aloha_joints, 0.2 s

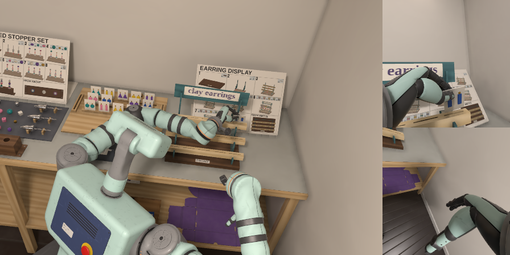R joints 134 121 -60 132 -126 147 -166, 358 -351 195, -23 13 -96, 84 -48 -26, 81, tips 13 -10 103, 18 89 104, 3 90 105. L joints 117 33 -71 82 37 -94 155, 760 -45 206, 81 -36 -46, -59 -58 -57, 0, tips 13 -35 104, 17 -44 106, 3 -44 106. Torso joints 61. Base. Camera -275 -558 1089, 62 44 -65, 65 -75 11
[2.048, 0.572, -1.232, 1.433, 0.639, -1.645, 2.708, 0.00, 0.013, -0.035, 0.104, 0.017, -0.044, 0.106, 0.003, -0.044, 0.106, 2.340, 2.104, -1.047, 2.298, -2.191, 2.567, -2.902, 1.00, 0.013, -0.010, 0.103, 0.018, 0.089, 0.104, 0.003, 0.090, 0.105, 0.061, 0.000, 0.000, 0.000]

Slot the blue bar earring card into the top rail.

[2.033, 0.564, -1.206, 1.449, 0.626, -1.671, 2.711, 0.00, 0.010, -0.045, 0.101, 0.017, -0.036, 0.102, 0.003, -0.039, 0.104, 2.339, 2.103, -1.042, 2.296, -2.194, 2.574, -2.907, 1.00, 0.013, -0.010, 0.103, 0.018, 0.089, 0.104, 0.003, 0.090, 0.105, 0.061, 0.000, 0.000, 0.000]
